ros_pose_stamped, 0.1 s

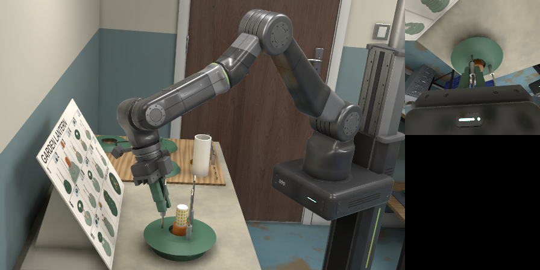R 676 39 926, -20 30 -93, -83 -55 1, 11. Base. Camera 1223 917 1478, -56 -76 -34, -82 56 9
pose: {position: {x: 0.6757, y: 0.0390, z: 0.9256}, orientation: {x: -0.866, y: 0.464, z: 0.163, w: 0.084}}
gripper: {position: 0.0115}
base: {forward: 0.0000, left: 0.0000, turn_left: 0.000}

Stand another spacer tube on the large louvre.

pose: {position: {x: 0.6757, y: 0.0387, z: 0.8953}, orientation: {x: -0.866, y: 0.465, z: 0.163, w: 0.084}}
gripper: {position: 0.0070}
base: {forward: 0.0000, left: 0.0002, turn_left: 0.000}
